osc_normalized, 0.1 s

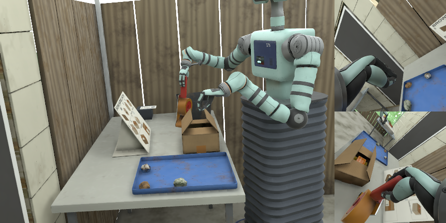R 344 -429 290, 9 3 -100, 72 69 8, 16, tips 13 23 104, 19 52 105, 5 53 105. L 482 126 285, 52 -9 -85, -85 -4 -52, 0, tips 10 -35 102, 18 -40 105, 4 -42 105. Base. Camera 1049 1463 660, -29 -92 -25, -95 32 -8

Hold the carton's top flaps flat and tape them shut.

[0.000, 0.000, 0.000, 0.000, 0.000, 0.000, 0.95, 0.000, 0.000, 0.000, 0.000, 0.000, 0.000, 0.000, 0.000, 0.000, 0.000, 0.000, 0.000, 0.000, 0.000, 0.000, 1.00, 0.000, 0.000, 0.000, 0.000, 0.000, 0.000, 0.000, 0.000, 0.000, 0.000, 0.000, 0.000]
